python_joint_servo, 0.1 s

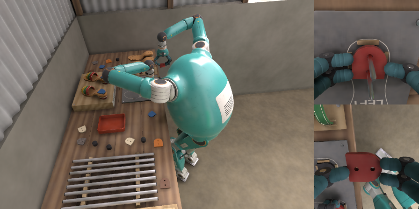R joints 108 87 -79 133 -82 81 30, 383 -236 115, 0 -1 -100, -77 -64 0, 38, tips 0 -31 131, 12 24 130, -12 24 130. L joints 110 35 -88 118 -94 79 -126, 338 -8 17, -3 3 -100, -61 79 4, 39, tips 0 31 130, 12 -24 130, -12 -25 129. Torso joints 403. Base. Camera -348 818 956, 43 -56 -71, -82 -58 -4
right.servo_j([1.883, 1.519, -1.385, 2.317, -1.433, 1.414, 0.517])
right.gripper.move(0.038)
right.move_thumb(0.000, -0.031, 0.131)
right.move_index(0.012, 0.024, 0.130)
right.move_middle(-0.012, 0.024, 0.130)
left.servo_j([1.919, 0.611, -1.533, 2.052, -1.647, 1.370, -2.198])
left.gripper.move(0.039)
left.move_thumb(0.000, 0.031, 0.130)
left.move_index(0.012, -0.024, 0.130)
left.move_middle(-0.012, -0.025, 0.129)
torso.move(0.403)
base.move(0.000, 0.000, 0.000)

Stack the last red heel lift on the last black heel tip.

right.gripper.move(0.024)
right.move_thumb(0.000, -0.022, 0.127)
right.move_index(0.012, 0.017, 0.128)
right.move_middle(-0.012, 0.017, 0.127)
left.servo_j([1.921, 0.612, -1.532, 2.055, -1.646, 1.371, -2.197])
left.gripper.move(0.025)
left.move_thumb(0.000, 0.030, 0.130)
left.move_index(0.012, -0.023, 0.130)
left.move_middle(-0.012, -0.024, 0.129)
